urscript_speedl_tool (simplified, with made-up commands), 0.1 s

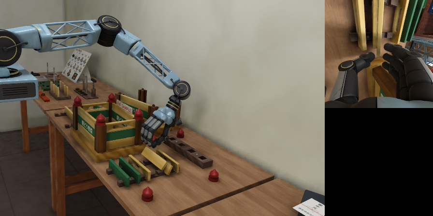R -8 564 1276, -45 84 -31, -69 -55 -47, 21, tips 0 -23 176, 30 21 178, 0 21 178, -30 21 178. Base. Camera 648, 2 30 95, 100 -7 0

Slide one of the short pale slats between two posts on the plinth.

speedl(in_tool([0.003, -0.004, 0.006, 0.00, 0.00, 0.00]), a=5)
rq_move(219)
set_thumb([0.000, 0.000, 0.000])
set_index([0.000, 0.000, 0.000])
set_middle([0.000, 0.000, 0.000])
set_ring([0.000, 0.000, 0.000])
set_base([0.000, 0.000, 0.00])
